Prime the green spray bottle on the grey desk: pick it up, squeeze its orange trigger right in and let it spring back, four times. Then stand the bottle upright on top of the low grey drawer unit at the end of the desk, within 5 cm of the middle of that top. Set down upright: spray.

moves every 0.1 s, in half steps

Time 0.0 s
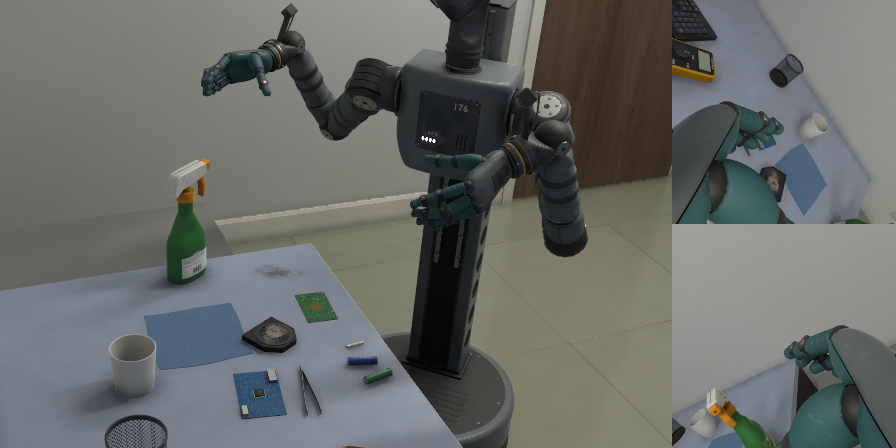C529 R456670693500528404401487496096t515488623i521606624m504606625r487607622l472604602e510716763 L539665583408527529522473594096t515512623i521394624m504394625r487393622l472396602e611704617

R502498501 L502500501
Re509490512
Re524476528
R503500503e532464535
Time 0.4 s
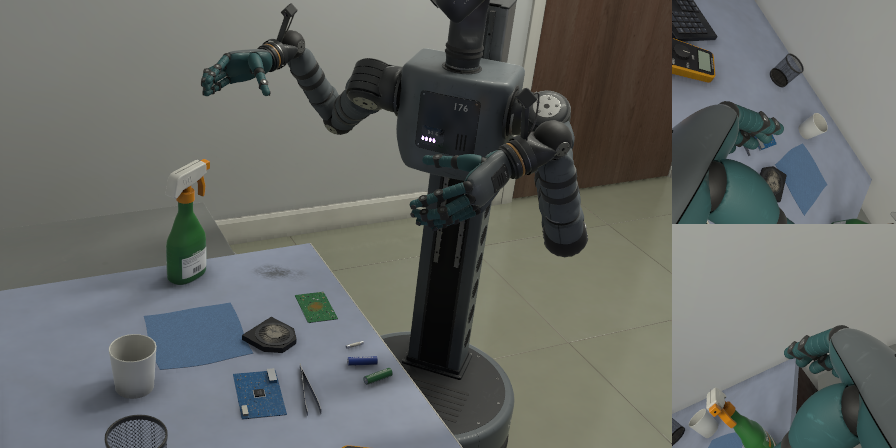C529 R456670693500529404401487496096t515488623i521606624m504606625r487607622l472604602e512714766 L539665583408527529522473594096t515512623i521394624m504394625r487393622l472396602e611704617

Re533460538
Re532456535
Re529454532
Re528452527
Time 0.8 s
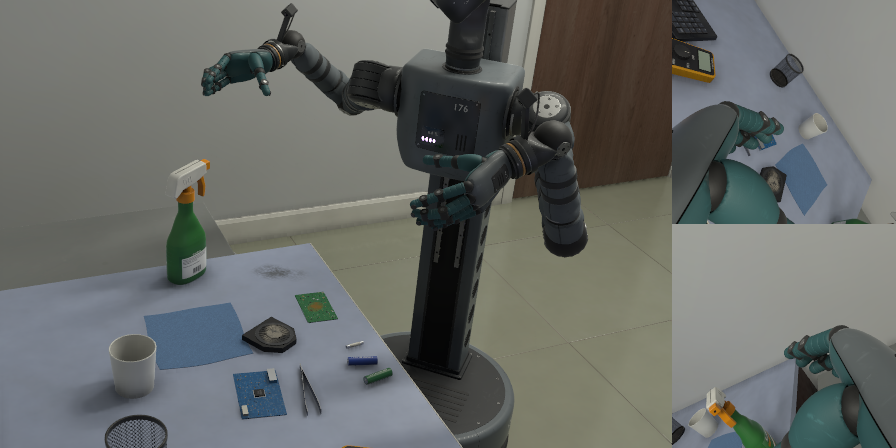C529 R456670693500529404401487496096t515488623i521606624m504606625r487607622l472604602e519704773 L539665583408527529522473594096t515512623i521394624m504394625r487393622l472396602e611704617

Re527452525
R498502499e520460520
R485516488498506499500e499480508
R470530478498510499500e481496500
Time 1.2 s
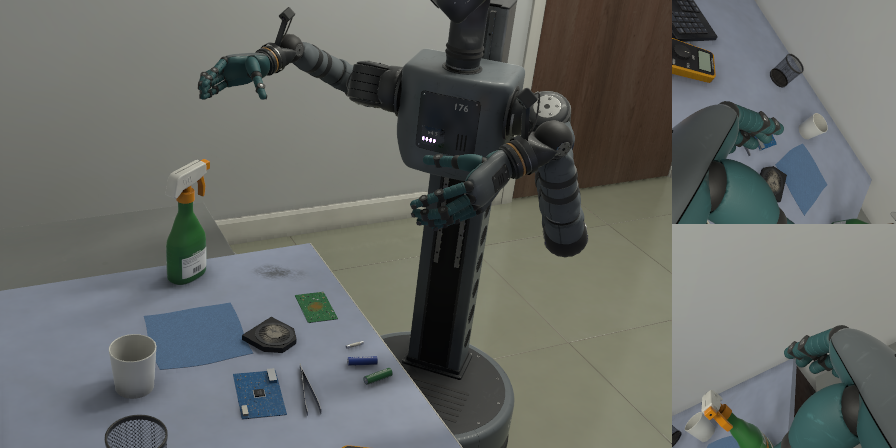C529 R453672691497528404401487499096t515488623i521606624m504606625r487607622l472604602e522696777 L539665583408527529522473594096t515512623i521394624m504394625r487393622l472396602e611704617

R457544467498514499500e465506496
R446554461496518499500e450526484
R444558456496518499500e440556466
R444560454497520497500
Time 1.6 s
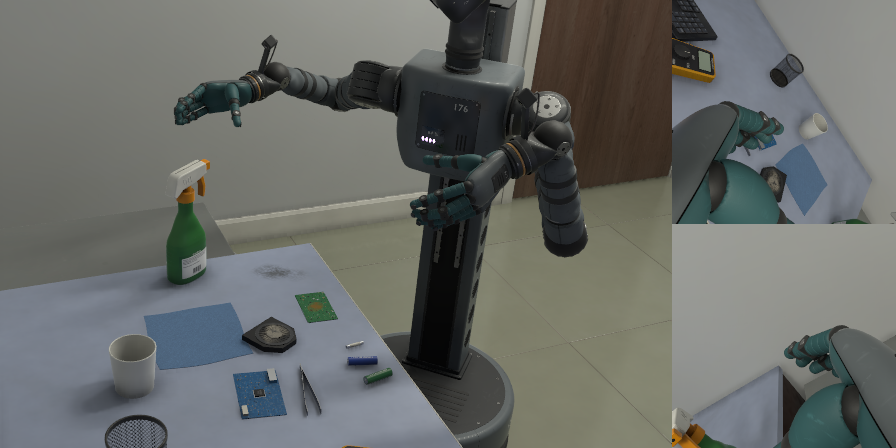C529 R441684682486526404401489511096t515488623i521606624m504606625r487607622l472604602e512702773 L539665583408527529522473594096t515512623i521394624m504394625r487393622l472396602e611704617

R453562449495524496500
R465564443495528496500
R486564438497532497500
R509562435497534497500
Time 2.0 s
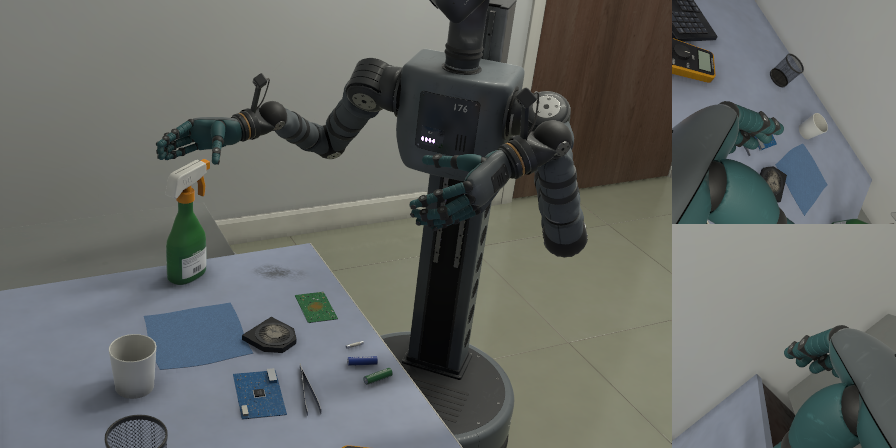C529 R434699669467523408406493533096t515488623i521606624m504606625r487607622l472604602e507724753 L539665583408527529522473594096t515512623i521394624m504394625r487393622l472396602e611704617

R536552434494532498500
R557544436494532498500e583566370
R571534438497530497500e582538396 L503498503
R577526445497528497500e567518426
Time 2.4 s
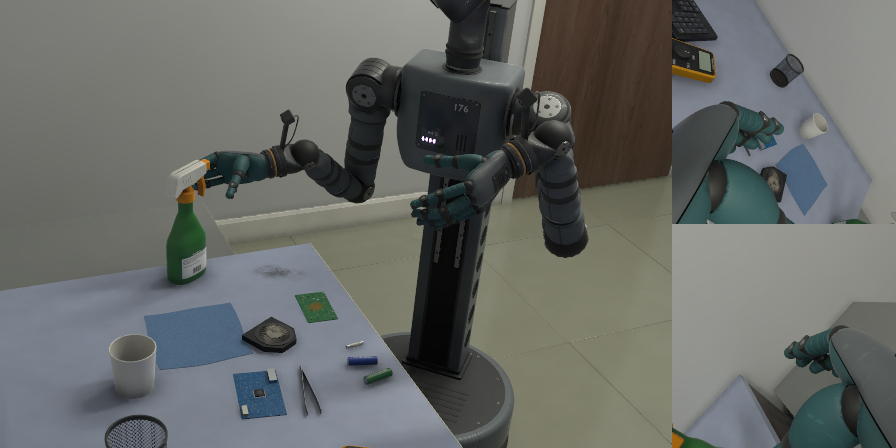C529 R446708655446520418416497554096t515488623i521606624m504606625r487607622l472604602e523739727 L539665583408527529522473594096t515512623i521394624m504394625r487393622l472396602e611704617

R573520456496524499500e545508452
R563516466496518499500e524504468
R547512475498514499500e506502479
R531508484500510500500e495500485
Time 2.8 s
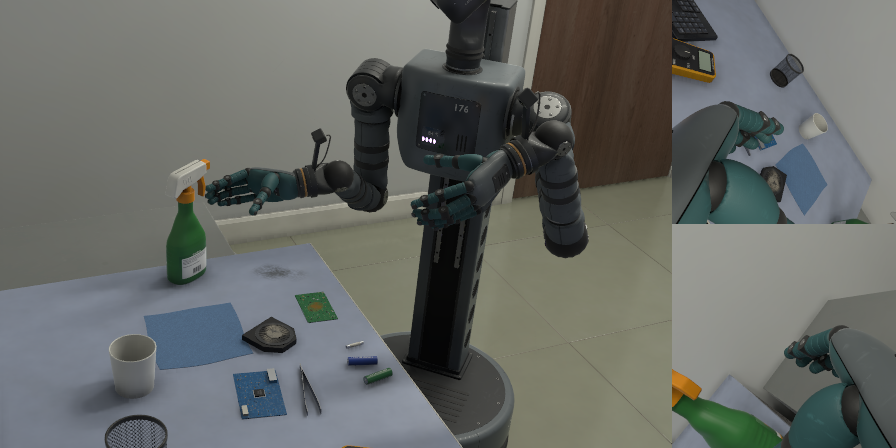C529 R458711648436519426424500566096t515488623i521606624m504606625r487607622l472604602e530740719 L539665583408527529522473594096t515512623i521394624m504394625r487393622l472396602e611704617

R516504491e494500494
hold
hold
hold
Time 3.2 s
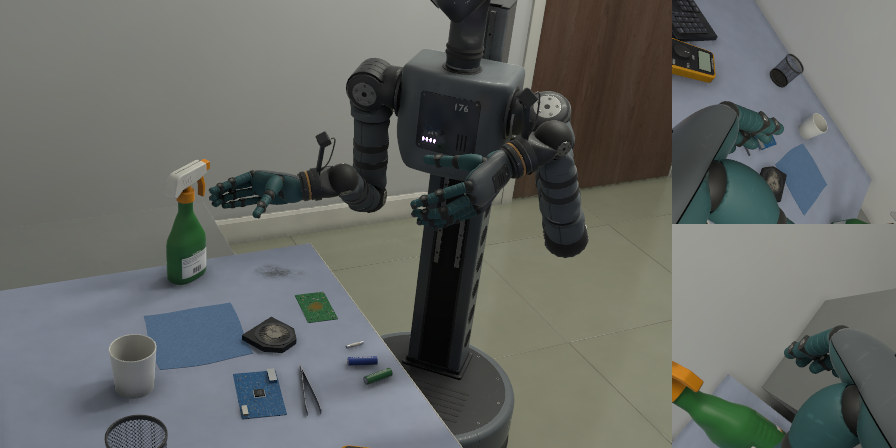C529 R459711648435519426425500566096t515488623i521606624m504606625r487607622l472604602e529740718 L539665583408527529522473594096t515512623i521394624m504394625r487393622l472396602e611704617

hold
hold
R501500504
hold
hold
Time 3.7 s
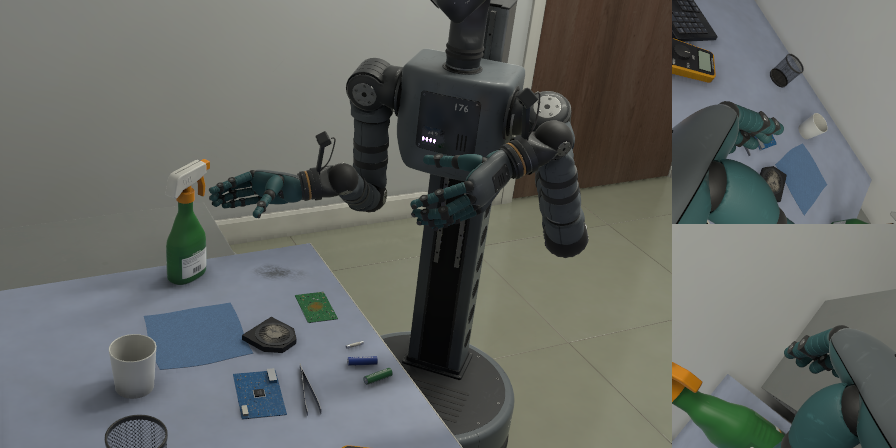C529 R459711648435519426425500566096t515488623i521606624m504606625r487607622l472604602e529740718 L539665583408527529522473594096t515512623i521394624m504394625r487393622l472396602e611704617

R496502499
R484512486t500506501i500494501m500494500r500494500l500496502e467502492
R470524470498502499500t500511501i500489501m500488500r500488500l500491504e434502489
R459534455t500508501i500493501m500489500e415496482
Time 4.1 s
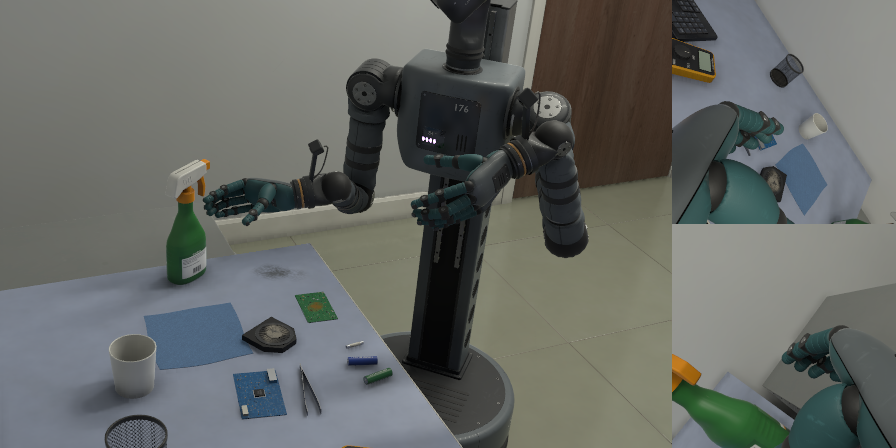C529 R454715643435519427425500567086t515496624i521597626m504598625r488598622l472598605e522740717 L539665583408527529522473594096t515512623i521394624m504394625r487393622l472396602e611704617

R451538448t500506500i500495500m500495500r500495500e413488475
R452532451500502500500t500505501r500498500l500499501e438488467
R456522457t500515501i500492501m500497500e464492459
R462512459t500503500i500499500m500499500e477492458
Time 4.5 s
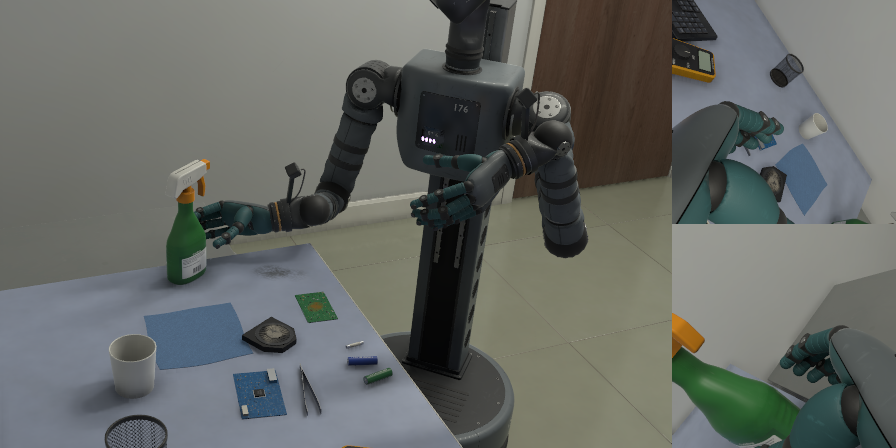C529 R444722632434519427426500568071t515506625i521591626m504594625r488595622l472596607e508738711 L539665583408527529522473594096t515512623i521394624m504394625r487393622l472396602e611704617

R465506462t500496499i500501500e480490461
R471504468t500492499i500503499
R477504475
R488502487
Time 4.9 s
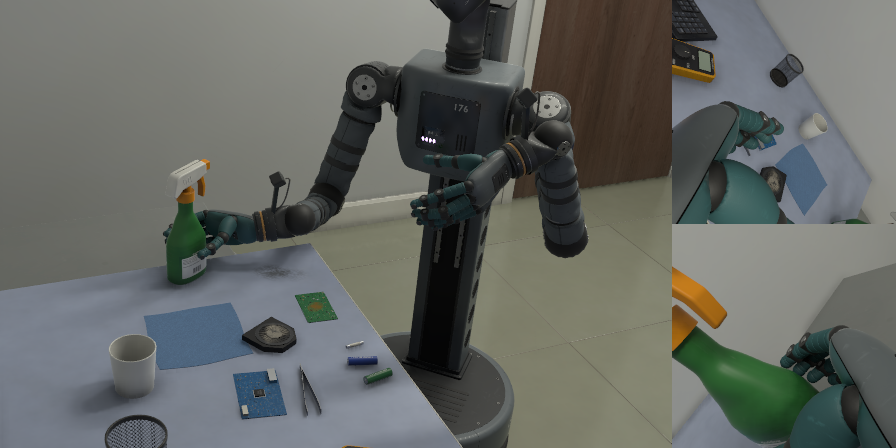C529 R438723625434519427426500567079t515500624i521594625m504594625r488594622l472596607e505736704 L539665583408527529522473594096t515512623i521394624m504394625r487393622l472396602e611704617

R497500497
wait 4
R502498501
hold
hold
hold
Rt500505500i500494500m500495500r500495500l501498501
hold
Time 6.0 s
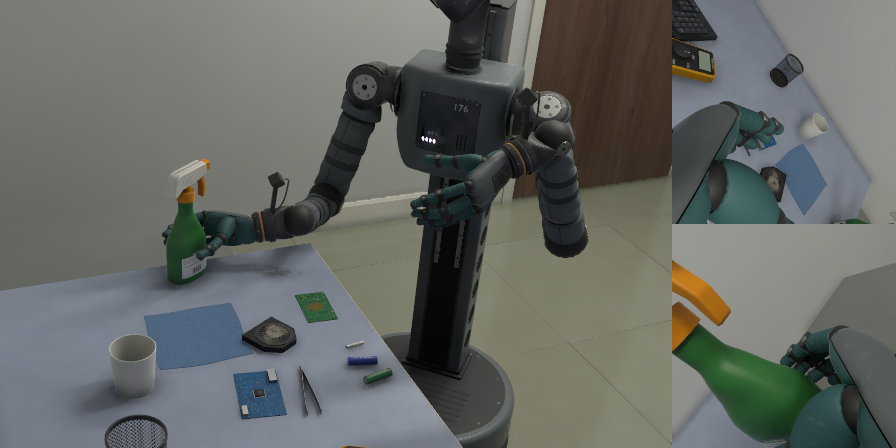C529 R438723625434519427426500567077t515501624i521592625m504593625r488593622l472595607e504736703 L539665583408527529522473594096t515512623i521394624m504394625r487393622l472396602e611704617

Rt500505500i500494500m500495500r500495500l500497501
Rt500505500i500494500m500495500r500495500l500496502
Rt500505500i500494500m500495500r500495500
Rt500505500i500494500m500495500r500495500l500493501
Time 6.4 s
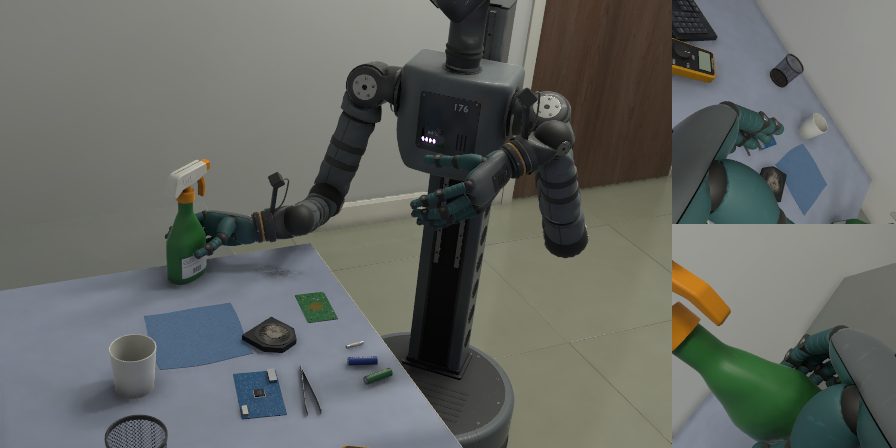C529 R438723625434519427426500567062t515507624i521584625m504586625r488586622l472590609e504736703 L539665583408527529522473594096t515512623i521394624m504394625r487393622l472396602e611704617

Rt500505500i500495500m500495500r500495500l500495500
Rt500505500i500495500m500495500r500495500l500498500
Rt500504500i500495500m500495500r500495500l499502499
Rt500499500i500495500m500495500r500495500l499503498
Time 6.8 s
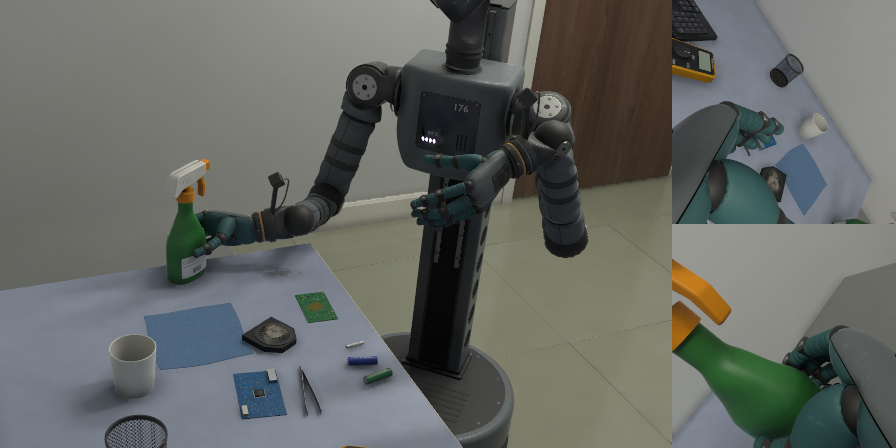C529 R438723625434519427426500567052t515512624i521577625m504580625r488580622l473582611e504736703 L539665583408527529522473594096t515512623i521394624m504394625r487393622l472396602e611704617

R501500503i500495500m500495500r500495500l499504498
Ri500495500m500495500r500495500l499504498
Ri500501500m500495500r500495500l499508498
Rm500495500r500495500
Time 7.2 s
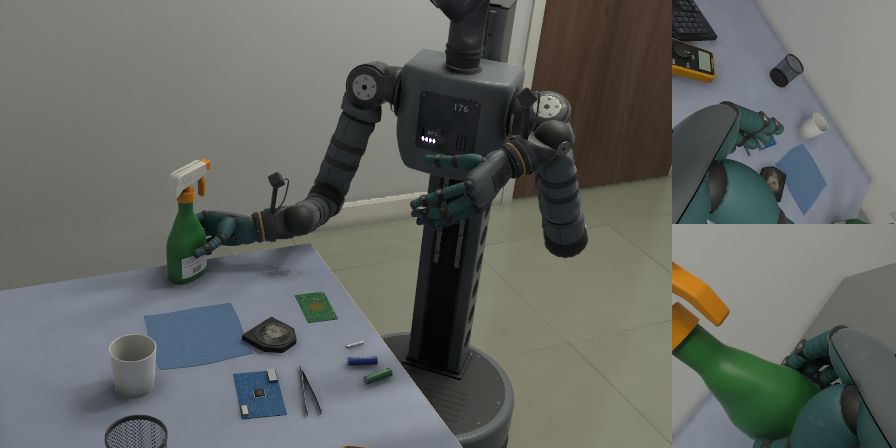C529 R438723625434519427426500567049t515510624i521574625m504574626r488574622l473584611e504736703 L539665583408527529522473594096t515512623i521394624m504394625r487393622l472396602e611704617

Rt500508500i500496500m500498500
Rt501526496i500487497m500495498
Rt503541490i499479495m500492497r500495499l500499500
Rt504545487i499479494m500489496r500494498
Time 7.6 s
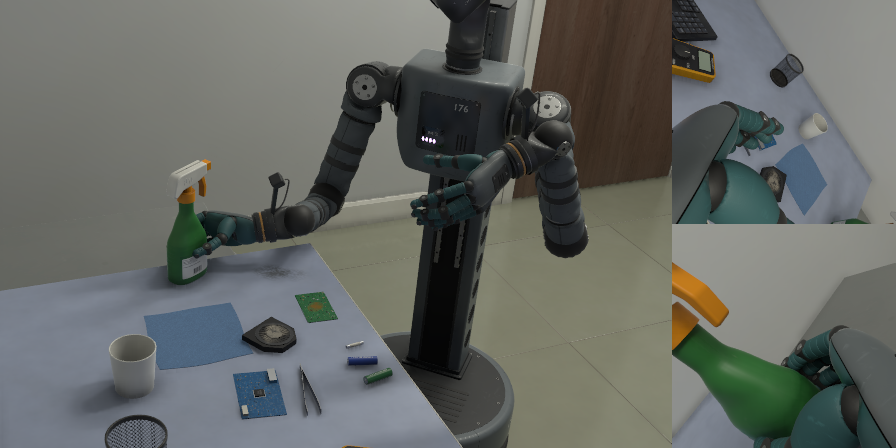C529 R438723625434519427426500567045t515512624i521572625m504573625r488573622l472589609e504736703 L539665583408527529522473594096t515512623i521394624m504394625r487393622l472396602e611704617

Rt504545486i499477493m500487496r500493498l500498500
Rt503544486l500498501
R501488503r501494499l500498501 L486502510499500502500
R501466503 L461506524499500504500
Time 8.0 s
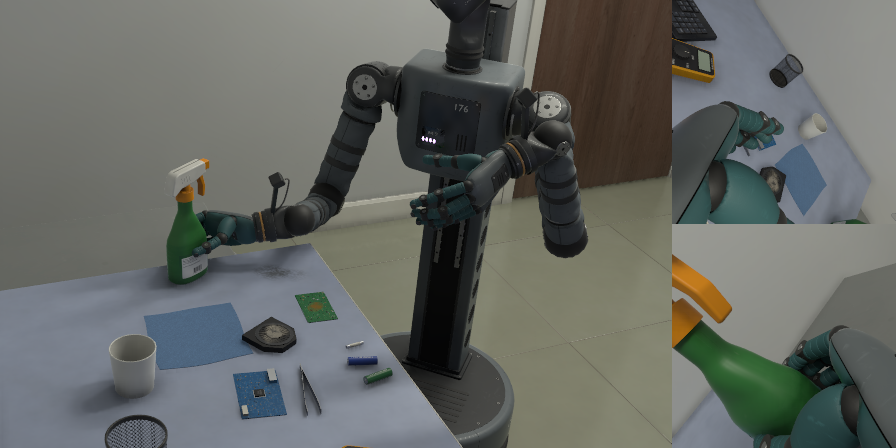C529 R438723625434520427426500567044t516513624i520572625m503573625r487573622l472587610e504736703 L538665584408527529522474594096t515512623i521394624m504394625r487393622l472396602e611704617

R506438500497496501500l500501500 L437512539497502508500
R520420497497492501500 L424514547497502509500e453528519
R541422493500484500500 L416514550498502510500e448526520
R561438490500476500500e496498499 L414514550498500510500e468514512
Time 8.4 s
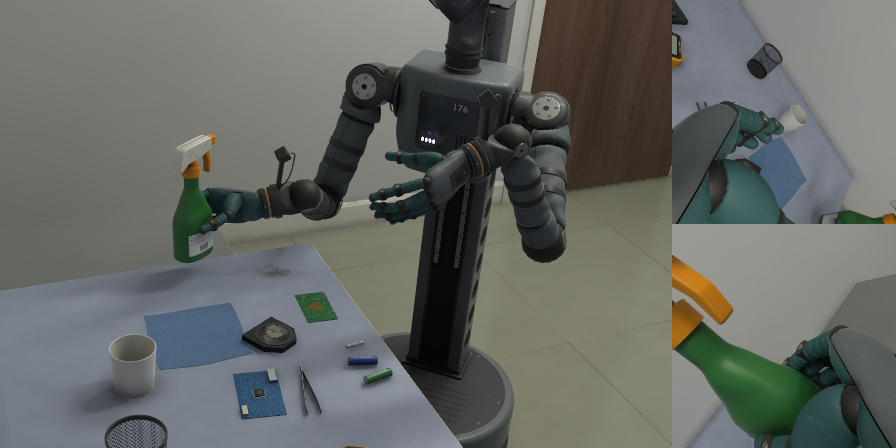C529 R442708624439519423422501562044t515513624i520572625m503573625r487573622l472587610e503735700 L521668593407522530525477594096t515512623i521394624m504394625r487393622l472396602e602710621

R572458488499472502500e501500509 L416516550497500509500e485502505
R573470486499470502500e504502512 L418516551497502509500e484498503
R564478487500474500500e504504508 L416514550498502510500e479492499
R548484492500482500500 L415516548498502510500e476486496
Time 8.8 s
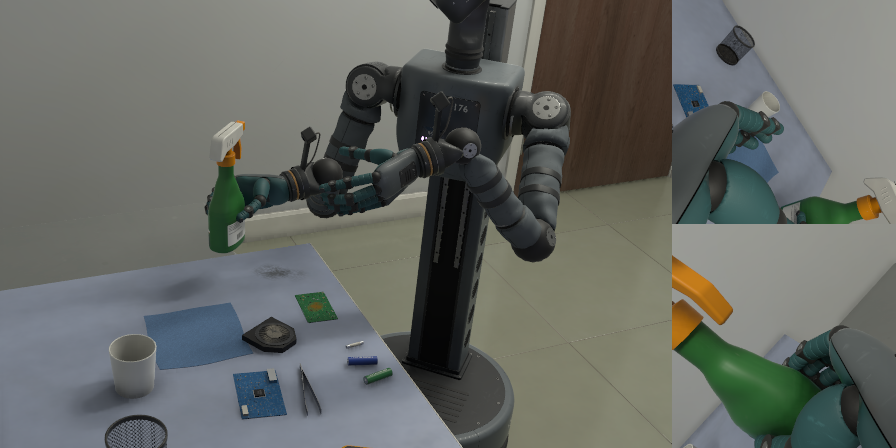C529 R458702620456519412411500545044t515513624i520572625m503573625r487573622l472587610e504736702 L502671604406516531528480594096t515512623i521394624m504394625r487393622l472396602e598709621

R529490496500488500500 L417516547497500509500e472480494
R513492498 L422514546497500508500e468476495
Rt502543486 L432512541499502508500e467478497
R502496501497500501500 L445510533500502506500e470484500
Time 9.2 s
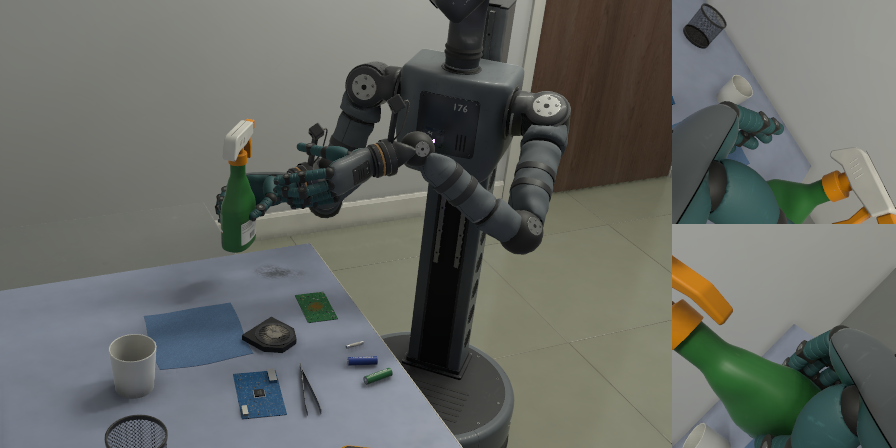C529 R461701619461520410408500540044t515513624i520572625m503573625r487573622l472587610e504736703 L484674614406510532530484594096t515512623i521394624m504394625r487393622l472396602e591705620

L467508520499500504500e478488501
L488502509
hold
hold
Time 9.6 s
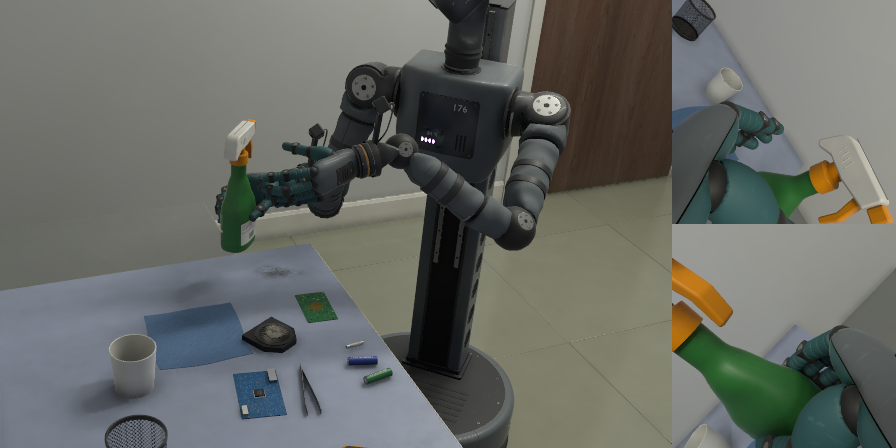C529 R461700619461519410408500540044t514513624i520572625m503573625r487573622l472587610e504736703 L479675617406509532530485594096t515512623i521394624m504394625r487393622l472396602e588704621

L504498501
hold
L506498502
hold
L506498502
L504498501
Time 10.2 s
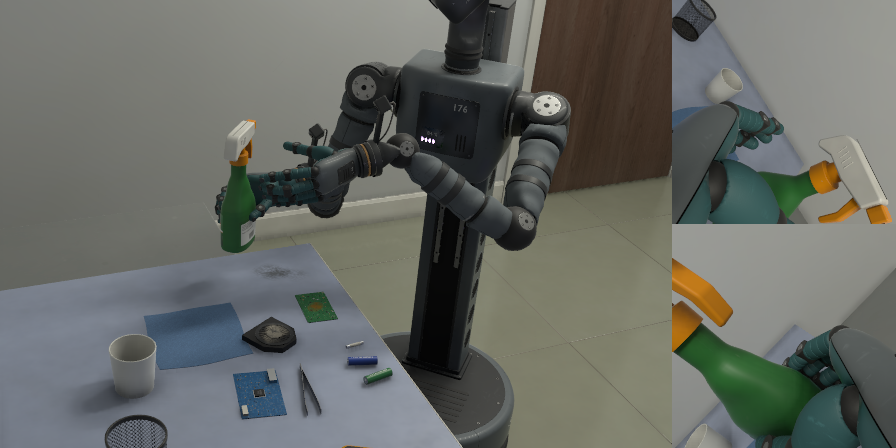C529 R461701619461519410408500540044t514513624i520572625m503573625r487573622l472587610e504736703 L479675617406509532530485594096t515512623i521394624m504394625r487393622l472396602e588704620

hold
hold
L482502508500502500500
L460504515
L451504518498502499500
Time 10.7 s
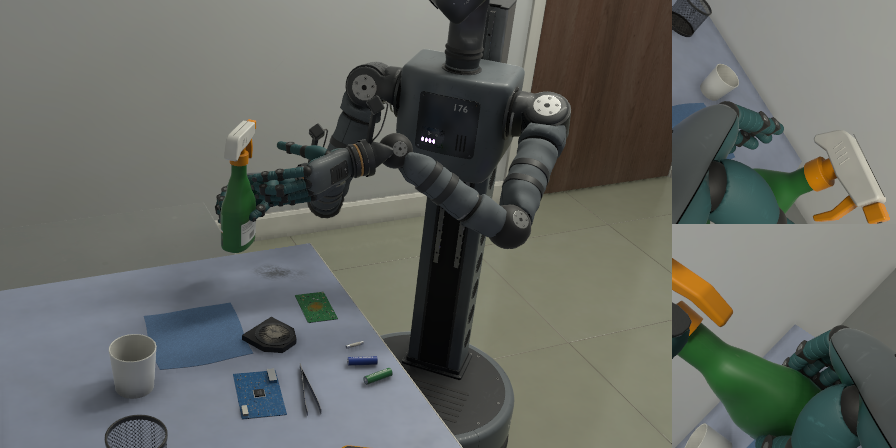C529 R461701619461519410408500540044t514513624i520572625m503573625r487573622l472587610e504736703 L475676618406509533531484594096t515512623i521394624m504394625r487393622l472396602e585703622

L453504517498502499500e463480508
L458504517e469474504
L460502515e471470502
L465502515e473472503
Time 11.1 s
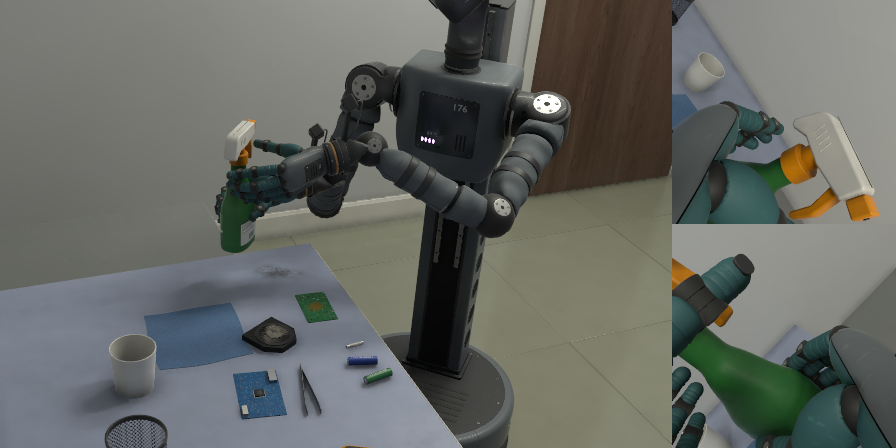C529 R461700619461519410408500540044t514513624i520572625m503573625r487573622l472587610e504736703 L464677622406509534532485593096t515512623i521394624m504394625r487393622l472396602e577698623

L472502513e478474503
L487500508e489484500
hold
hold
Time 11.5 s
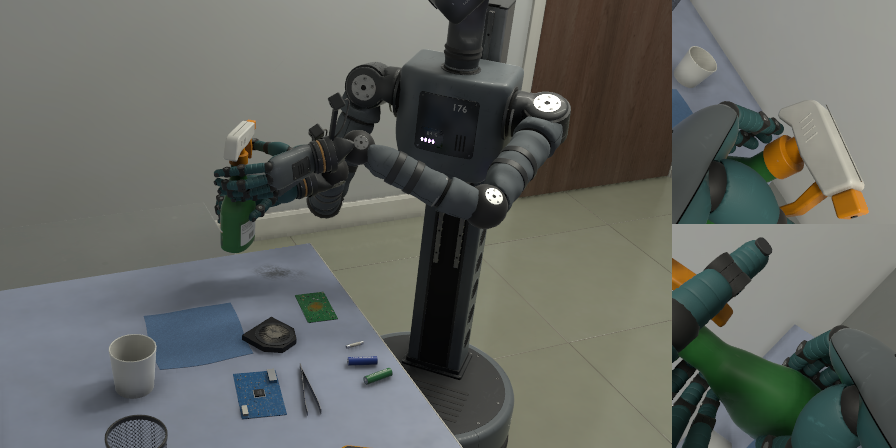C529 R461701619461519410408500540044t514513624i520572625m503573625r487573622l472587610e504736703 L460677623406509534532485594096t515512623i521394624m504394625r487393622l472396602e575694623

hold
Lt500495501i500505501m500506500r500506500l500504502
Lt500489501i500511501m500511500r500511500l500508504
Lt500489501i500512501m500512500r500512500l500508504
Lt500487500i500512500m500512500r500512500l500496498
